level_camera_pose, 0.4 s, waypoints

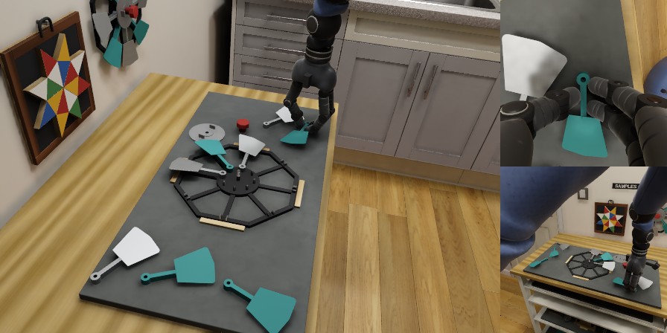R 184 571 937, 0 100 1, 86 1 -51, 7, tips 0 -15 177, 15 14 178, -15 14 178. Base. Camera 609, 4 61 79, 100 -7 0
R546643484500600501586501449007t500500500i500500500m500500500 B500500500

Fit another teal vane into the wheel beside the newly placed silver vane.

R546643484500600501586501449000t500511496i500492497m500491497
